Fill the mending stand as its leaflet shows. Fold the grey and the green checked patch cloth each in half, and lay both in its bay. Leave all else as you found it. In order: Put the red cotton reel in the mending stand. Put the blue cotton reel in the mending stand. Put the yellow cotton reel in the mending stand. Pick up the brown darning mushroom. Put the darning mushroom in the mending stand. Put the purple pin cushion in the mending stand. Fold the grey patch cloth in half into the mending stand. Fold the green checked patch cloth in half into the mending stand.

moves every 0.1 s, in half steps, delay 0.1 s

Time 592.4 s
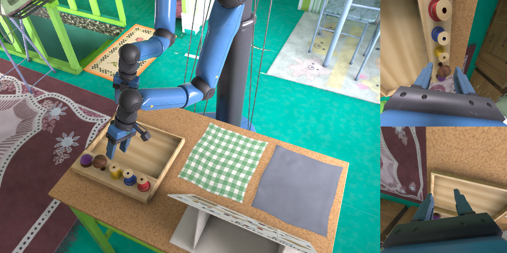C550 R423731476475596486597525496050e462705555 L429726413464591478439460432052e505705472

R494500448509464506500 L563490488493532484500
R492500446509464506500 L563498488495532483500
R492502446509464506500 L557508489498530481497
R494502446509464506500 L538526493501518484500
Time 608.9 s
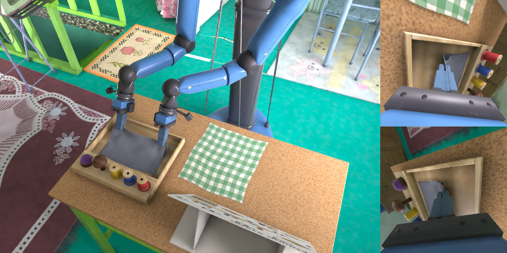C550 R417755466476583450536555575003e488709552 L462755444476583450464445425002e552699500

R507516516 L508516514
R503506505
R500500500 L500500500
L500500500
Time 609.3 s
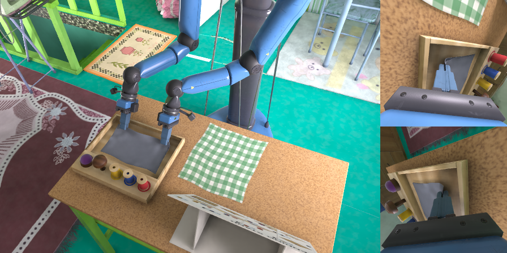C550 R418758468475583449535556575003e490710554 L463758447476583449464444425002e553700501

hold
hold
L500498502
R498498502
hold
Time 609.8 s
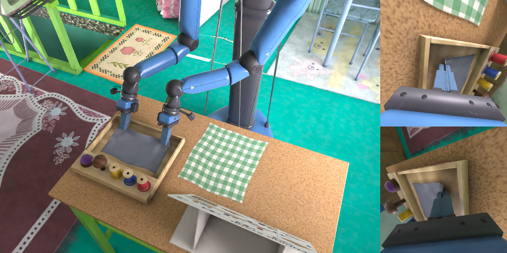C550 R418758468475583449535556575003e489710554 L463758447476583449464444425002e553700501

hold
hold
R500500500500500500513 L500500500500500500514
hold
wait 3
